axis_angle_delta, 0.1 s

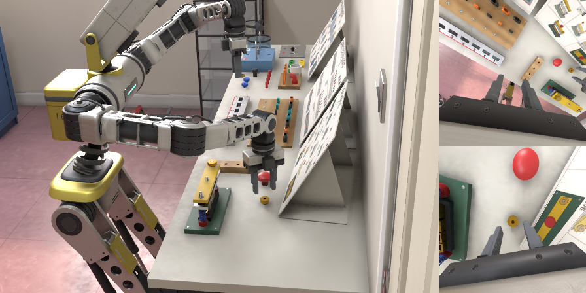R 494 -36 55, 0 0 -100, 86 52 0, 44. L 369 291 290, 0 0 -100, 35 -94 0, 39. Base. Camera 709 -1606 986, -19 87 -45, 98 19 -5

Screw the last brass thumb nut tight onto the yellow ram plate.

right position: 0.0 0.0 -1.6; rotation: -0.53 0.53 0.66 0.1
left position: 0.0 0.0 0.0
base: 0.0 0.0 0.0
